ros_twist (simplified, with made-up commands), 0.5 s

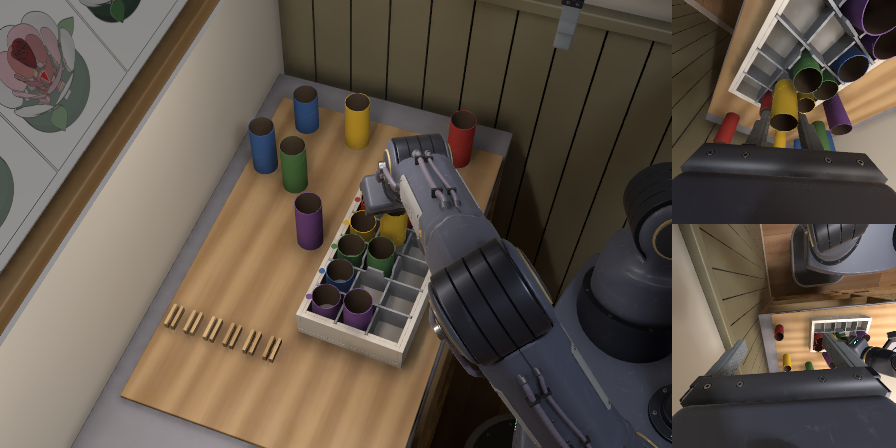R 259 -334 401, 0 0 -100, 1 100 0, 110. L 427 -136 144, 20 -34 -92, 85 52 -1, 39. Base. Camera 235 605 1183, 21 -54 -82, -94 -34 -1

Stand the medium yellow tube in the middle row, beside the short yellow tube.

right_twist: {linear: {x: 0.000, y: 0.000, z: 0.000}, angular: {x: 0.00, y: 0.00, z: 0.00}}
right_gripper: {position: 0.110}
left_twist: {linear: {x: 0.000, y: 0.000, z: -0.024}, angular: {x: 0.00, y: 0.00, z: 0.00}}
left_gripper: {position: 0.034}
cmd_vel: {linear: {x: 0.000, y: 0.000}, angular: {z: 0.000}}
